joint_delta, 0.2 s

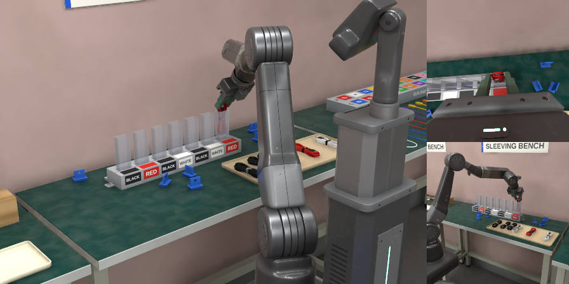R joints 28 33 63 24 51 -38, 652 -308 165, 64 1 -77, 1 -100 -1, 31. Torso joints 227. Base. Camera -789 907 739, 73 -59 -35, -63 -77 -1

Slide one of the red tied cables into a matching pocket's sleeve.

R501502505503494496491 B500500500
